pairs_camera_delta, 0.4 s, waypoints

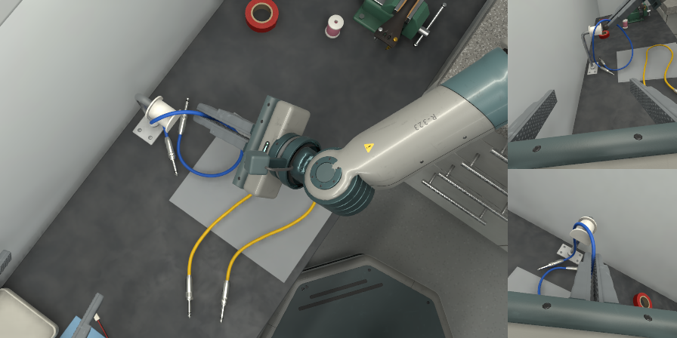R -73 -81 811, -68 -38 62, 37 -92 -15, 5. L -282 157 739, 32 -73 61, 90 44 6, 128. Camera 952, 1 -17 -99

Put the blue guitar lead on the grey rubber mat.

R: position x=-1 y=+4 z=-19 rotation rx=-0.1 ry=+0.9 rz=+1.5 grip=-5 | L: position x=+0 y=+0 z=+0 rotation rx=+0.0 ry=-0.1 rz=+0.0
